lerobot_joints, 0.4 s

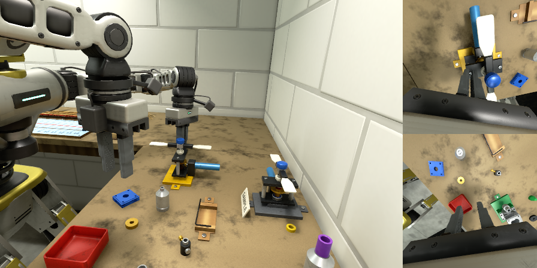R joints 139 42 -126 110 -57 80 -12, 392 -188 1021, 0 0 -100, 91 -41 0, 32. L joints 88 35 -79 95 93 -95 -146, 462 121 939, -1 -10 -99, -45 -89 10, 6. Torso joints 345. Base. Camera 553 -536 1210, -5 94 -33, 100 6 3
{"right_j1.pos": 139.4, "right_j2.pos": 41.7, "right_j3.pos": -126.2, "right_j4.pos": 109.8, "right_j5.pos": -56.6, "right_j6.pos": 80.3, "right_j7.pos": -12.4, "right_grip.pos": 29, "left_j1.pos": 88.5, "left_j2.pos": 35.1, "left_j3.pos": -79.2, "left_j4.pos": 94.9, "left_j5.pos": 93.2, "left_j6.pos": -95.3, "left_j7.pos": -146.3, "left_grip.pos": 5, "t1.pos": 344.8, "forward.pos": 0.0, "left.pos": 0.0, "turn_left.pos": 0.0}

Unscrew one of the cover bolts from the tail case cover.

{"right_j1.pos": 139.2, "right_j2.pos": 41.5, "right_j3.pos": -126.2, "right_j4.pos": 109.6, "right_j5.pos": -56.6, "right_j6.pos": 80.3, "right_j7.pos": -12.5, "right_grip.pos": 29, "left_j1.pos": 88.7, "left_j2.pos": 35.2, "left_j3.pos": -80.2, "left_j4.pos": 94.7, "left_j5.pos": 93.1, "left_j6.pos": -94.3, "left_j7.pos": -91.0, "left_grip.pos": 0, "t1.pos": 344.8, "forward.pos": 0.1, "left.pos": 0.0, "turn_left.pos": 0.0}
